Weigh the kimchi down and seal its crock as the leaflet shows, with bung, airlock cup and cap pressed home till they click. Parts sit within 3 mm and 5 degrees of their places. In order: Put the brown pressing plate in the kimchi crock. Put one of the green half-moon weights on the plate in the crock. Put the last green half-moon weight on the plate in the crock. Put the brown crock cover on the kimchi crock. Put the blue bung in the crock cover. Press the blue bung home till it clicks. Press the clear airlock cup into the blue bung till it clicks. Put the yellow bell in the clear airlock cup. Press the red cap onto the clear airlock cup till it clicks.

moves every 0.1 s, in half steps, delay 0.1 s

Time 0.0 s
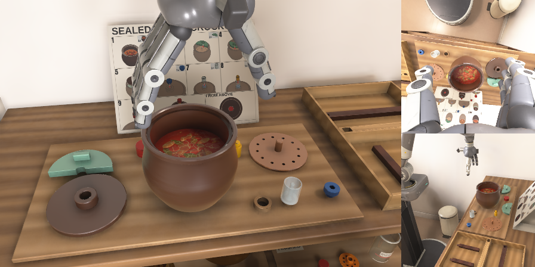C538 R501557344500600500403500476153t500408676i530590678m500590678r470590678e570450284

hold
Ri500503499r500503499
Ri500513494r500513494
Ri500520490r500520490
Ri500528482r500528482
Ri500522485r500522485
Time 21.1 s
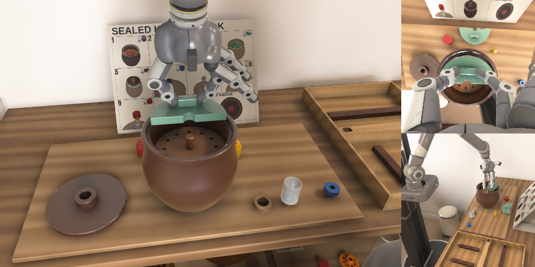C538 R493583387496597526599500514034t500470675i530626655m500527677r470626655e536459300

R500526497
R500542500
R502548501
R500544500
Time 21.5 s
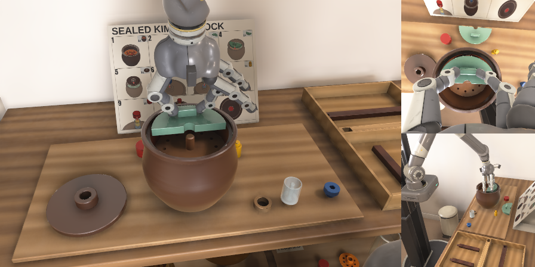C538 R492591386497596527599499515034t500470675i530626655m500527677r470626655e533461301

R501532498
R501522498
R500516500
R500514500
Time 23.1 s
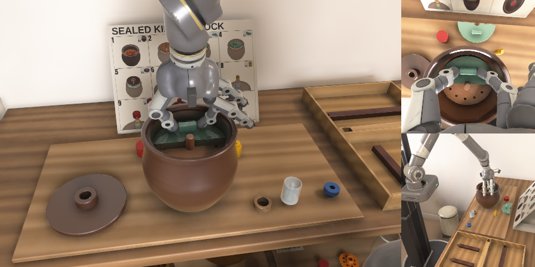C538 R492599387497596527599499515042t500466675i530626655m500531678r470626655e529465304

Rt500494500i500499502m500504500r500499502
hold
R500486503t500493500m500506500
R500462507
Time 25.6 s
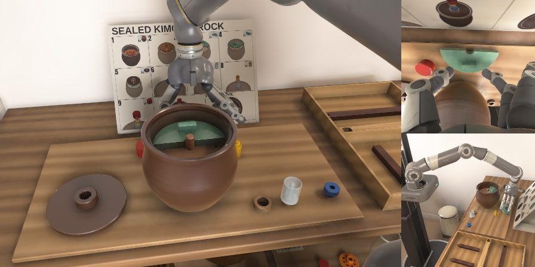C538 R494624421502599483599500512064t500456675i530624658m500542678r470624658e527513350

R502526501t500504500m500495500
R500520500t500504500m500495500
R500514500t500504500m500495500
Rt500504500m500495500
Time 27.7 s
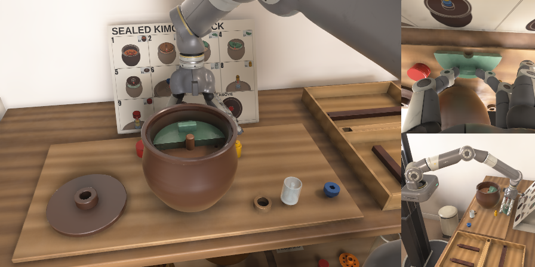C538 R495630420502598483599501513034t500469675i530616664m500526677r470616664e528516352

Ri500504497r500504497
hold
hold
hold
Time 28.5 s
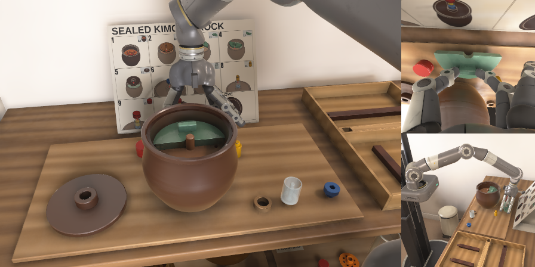C538 R495623421502598483599501513034t500469675i530620661m500526678r470620661e528513351

R500396500
R501396498
R502398494
R501398486
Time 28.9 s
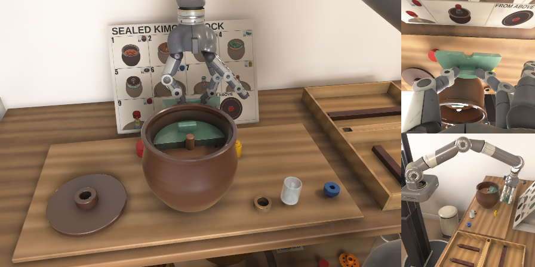C538 R495601420501599483599501512034t500469675i530620661m500526678r470620661e530501347

R500404470498498499500
R501412453
R500428432500498500500
R501446417
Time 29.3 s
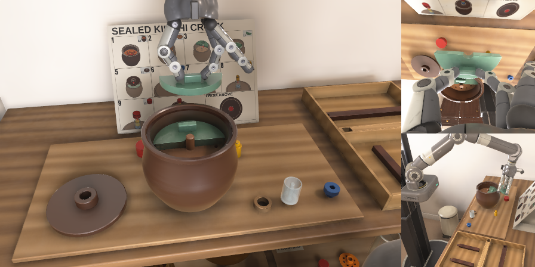C538 R495581412502599483599501513034t500469675i530620661m500526678r470620661e532488339

R499468406
R500486402498498499500
R500498399
R501504400
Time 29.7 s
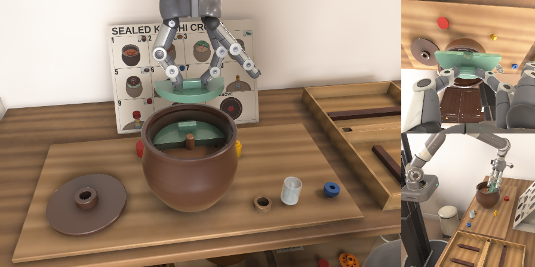C538 R495576392502599483599501515034t500469675i530620661m500526678r470620661e534471323

R500512404
R500520412
R500526437
R501528463
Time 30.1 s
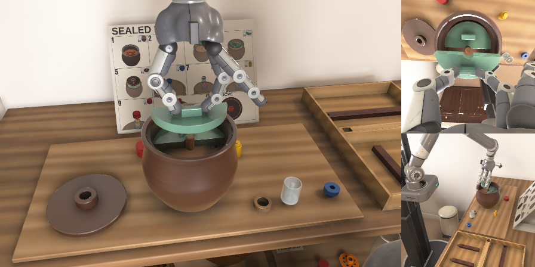C538 R495580371502599483599501515034t500469675i530620661m500526678r470620661e538462311

R501516486
R501504496
hold
hold
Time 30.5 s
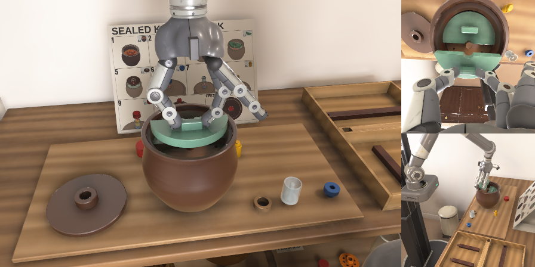C538 R495583368502599483599500515034t500469675i530620661m500526678r470620661e538462309

R499502502501498498500
R498508503504498498500
R499526502
R500542500
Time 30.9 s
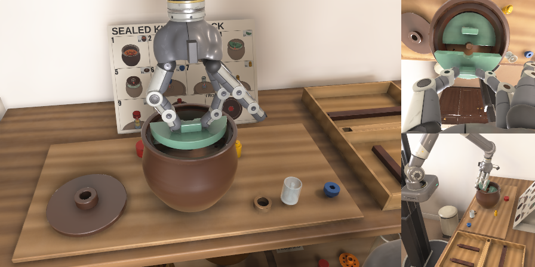C538 R495585369503599484599499516034t500469675i530620661m500526678r470620661e537462309

R502550501
R502546501
R501534498
R501522498
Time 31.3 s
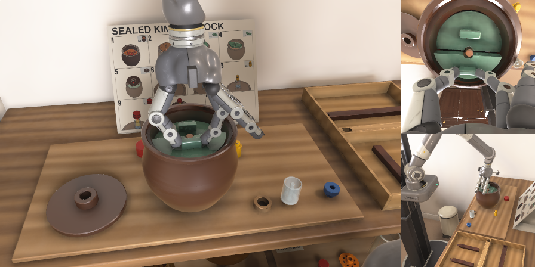C538 R495596369503599484599499516034t500469675i530620661m500526678r470620661e533466312

R500516500
R500514500
hold
R501502498
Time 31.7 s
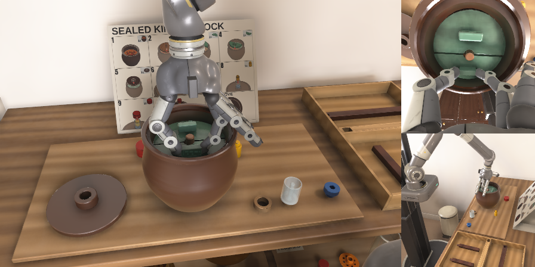C538 R495599369503599485599499515034t500469675i530620661m500526678r470620661e531468314

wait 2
Rt500509498i500502498m500485496r500502498
Rt500501500i500499500m500499500r500499500
Rt500498500i500500501m500501500r500500501
Rt500497500m500502500
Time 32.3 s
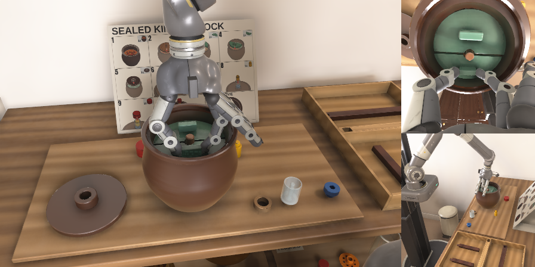C538 R495599369503599485599500515036t500468675i530620661m500527678r470620661e531468314

Rt500496500m500503500
Rt500493500i500501499m500508500r500501499
Rt500492500i500503498m500508500r500503498
Rt500492500i500504497m500506500r500503497
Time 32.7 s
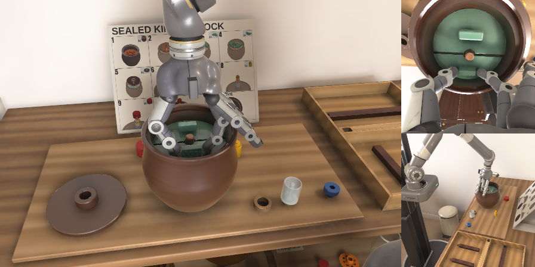C538 R495600369503599485599499515046t500464675i530620661m500532678r470621661e531468314

Rt500495500r500503497
Rt500499500r500502498
Rt500502500i500500499m500501500r500505496
Rt500503500
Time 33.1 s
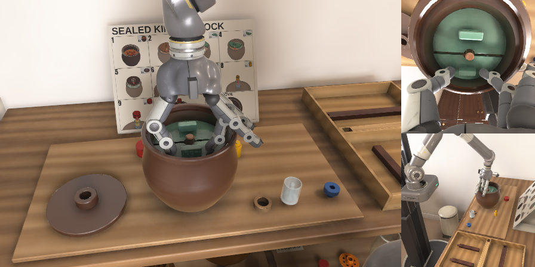C538 R495600369503599485599499516055t500458675i530624658m500536678r470621661e531468314

Ri500502498m500501500
Rt500502500i500503497m500495499r500500499
R500488500t500501500i500503497m500496499
R497466500t500497500i500505496m500502500
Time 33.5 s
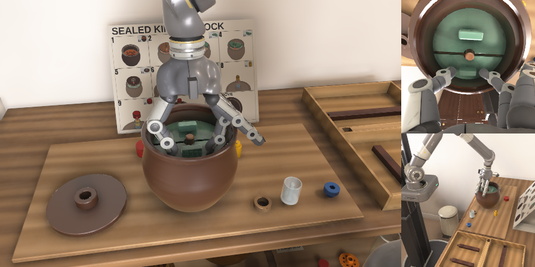C538 R495599368503599485599499516051t500461675i530621660m500535678r470624657e531468314

R483444499501492498500t500492501m500511501r500501499
R461432498503480500500t500491501i500505496m500513501r500501500
R438438495504464501500t500493500i500504497
R418458495506452502500t500496500i500502498
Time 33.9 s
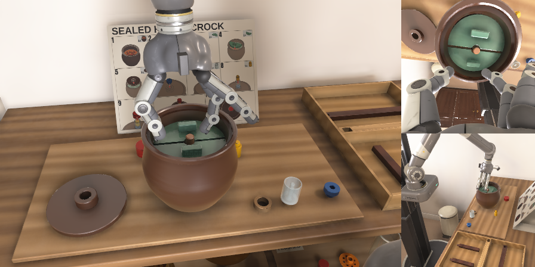C538 R489587368504599487597499526066t500454676i530624658m500544678r470625656e533465310

R406480494505446504500
R404496494506442505500
R406508494506440505500
R409514493505440506500
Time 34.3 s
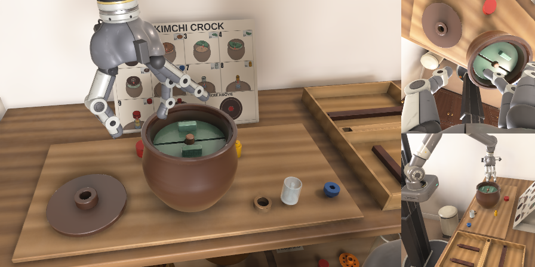C538 R469583367506600494577499564071t500452676i530623659m500546678r470625657e528468309

R409524493504442508500
R411536495505446509500
R420552496504452508500
R428566498502462507500
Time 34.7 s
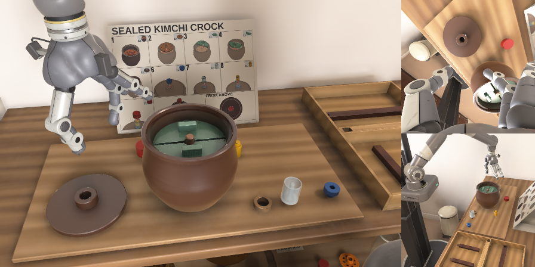C538 R449589366503600499543499590071t500452676i530623659m500546678r470624657e519477312

R444580500501476506500
R460590500
R478594499500498503500
R490594500
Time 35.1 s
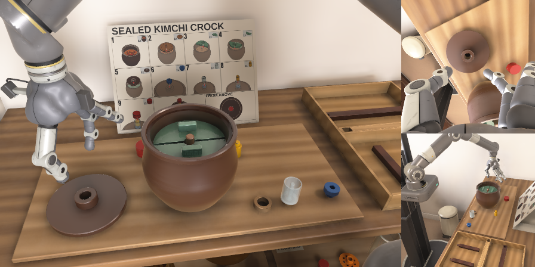C538 R438607365501600499528500596071t500452676i530623659m500546678r470624657e510491316

R499584502
R502564501
R502538501
R502516501
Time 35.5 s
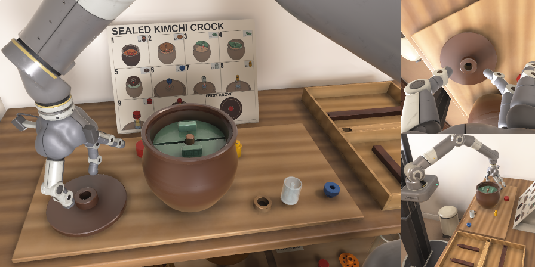C538 R437623365501600499528500596071t500452676i530623659m500546678r470624657e506501319

hold
hold
hold
R503508500t500505500i500502498m500495500
R504516501502500501500
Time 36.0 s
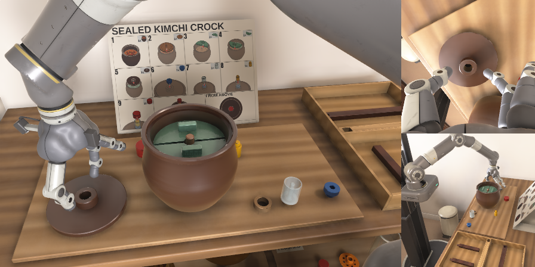C538 R437625365500600500528500596071t500452676i530623659m500546678r470624657e506502319

R502522501t500505500m500495500
R500522500t500505500m500495500
R500518500t500505500m500495500
R500512500t500505500m500495500
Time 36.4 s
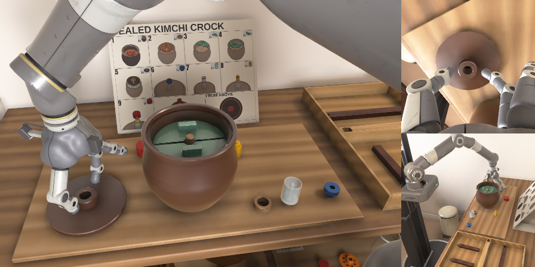C538 R437629366500600500528500596062t500457676i530622659m500541678r470624657e505504320

R501506498t500505500m500495500
Rt500505500m500494500
R500500500t500506500m500494500
Rt500506500m500494500
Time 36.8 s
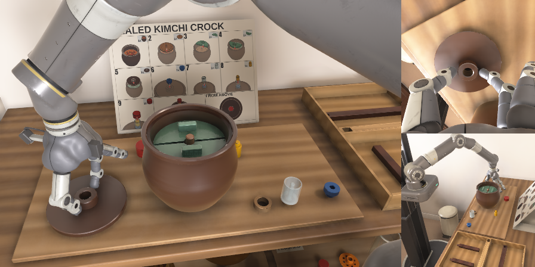C538 R437631365500600500528500596050t500462676i530622659m500535678r470624657e504505320

R502500501t500506500m500494500
Rt500504499i500502498m500494498
Rt500511497i500499501m500483495r500497503
Rt500518494i500496504m500473490r500493506
Rt500520493i500492506m500470489r500491507
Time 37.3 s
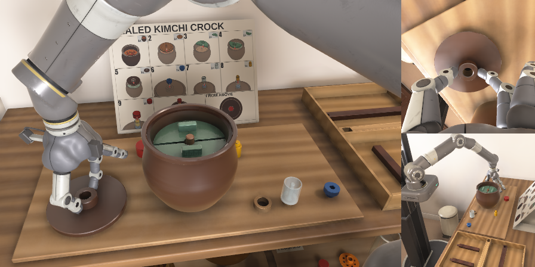C538 R437631365500600500528500596043t500466676i530621660m500531678r470624658e504505320

Rt500521493i500491507m500470489r500492506
Ri500492506r500492506
Rt500520494i500492505r500492505
Ri500494504r500492505
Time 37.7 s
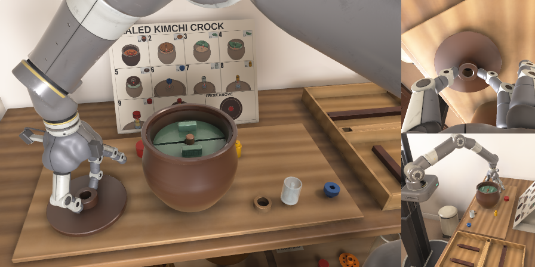C538 R437631365500600500528500596041t500467676i530613667m500531678r470614665e504505320

R500496500i500495503r500492505
Ri500494503r500492505
Ri500495503r500492505
Ri500495502r500494503
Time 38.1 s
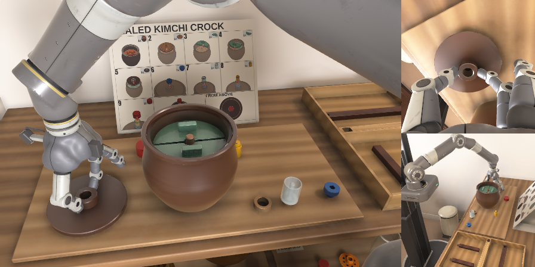C538 R437631366500600500528500596041t500467676i530605672m500531678r470605672e504505320

Ri500495502
R502484501
R502460501i500495502r500497501
R502430501
